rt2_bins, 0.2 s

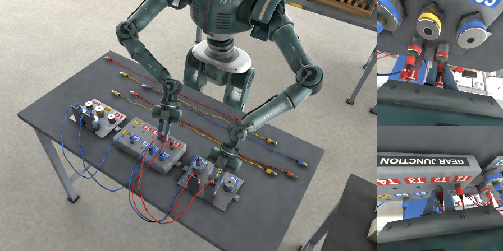R 530 51 77, 62 19 -76, -31 95 -1, 16. L 604 337 84, 65 1 -76, 0 100 1, 16. Base. Camera 1171 571 1069, -57 -35 -74, -55 83 3

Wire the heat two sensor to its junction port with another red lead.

0 128 128 124 128 128 128 255 128 128 124 128 128 128 254 128 128 128
